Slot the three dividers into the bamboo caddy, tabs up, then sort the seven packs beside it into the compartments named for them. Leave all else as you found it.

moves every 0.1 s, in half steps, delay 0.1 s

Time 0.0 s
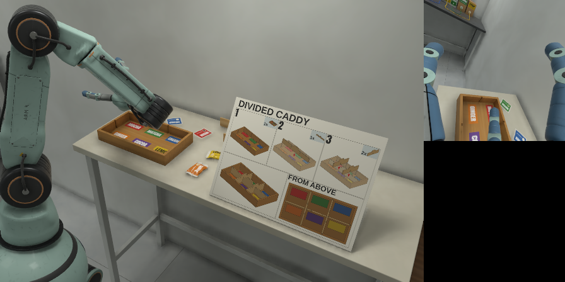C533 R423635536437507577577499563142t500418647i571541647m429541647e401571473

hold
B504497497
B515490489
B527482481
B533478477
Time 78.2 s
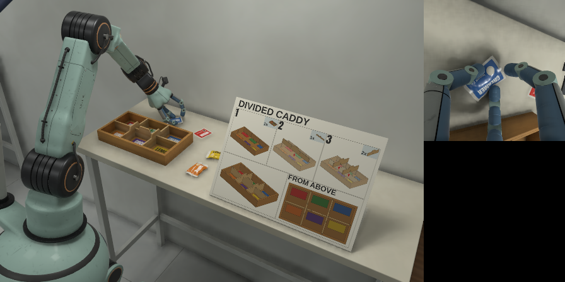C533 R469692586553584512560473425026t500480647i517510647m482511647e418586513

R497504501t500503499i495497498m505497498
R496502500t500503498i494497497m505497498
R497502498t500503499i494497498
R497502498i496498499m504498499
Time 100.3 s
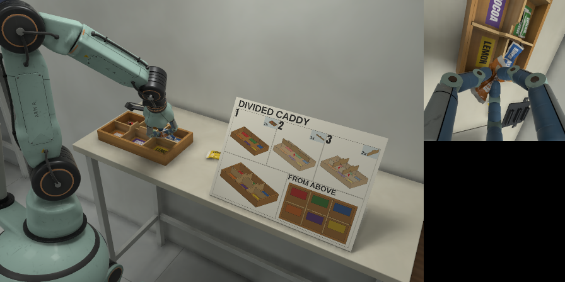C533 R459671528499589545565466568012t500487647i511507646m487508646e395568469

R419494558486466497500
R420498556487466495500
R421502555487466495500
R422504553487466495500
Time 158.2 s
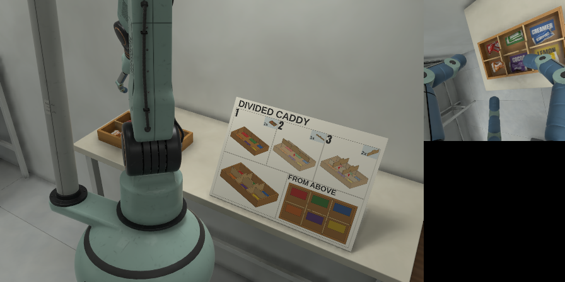C533 R445633540491582556511557418087t500448647i545526646m456525647e472530439

hold
hold
hold
hold
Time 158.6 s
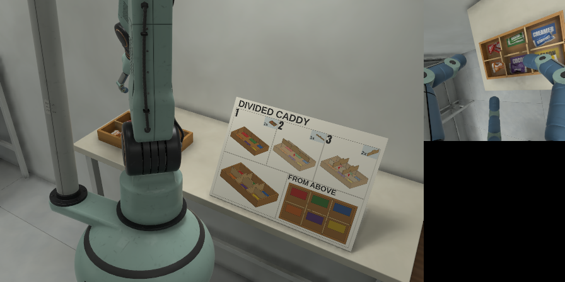C533 R446633540491582557513557419087t500448647i545526646m456525647e473530438

hold
hold
hold
hold
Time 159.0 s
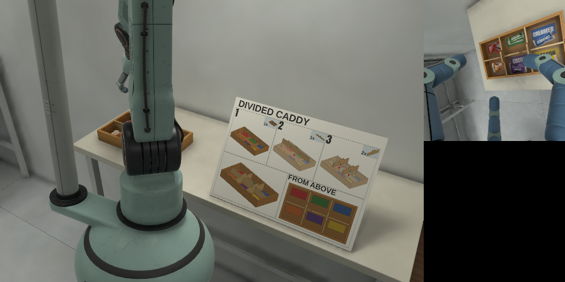C533 R446633540491582557513557419087t500448647i545526646m456525647e473530438

hold
hold
hold
hold
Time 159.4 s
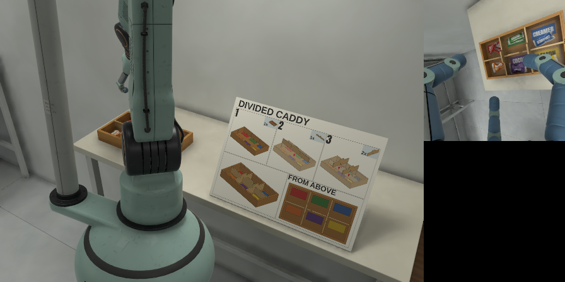C533 R446633540491582557513557419087t500448647i545526646m456525647e473530439

done
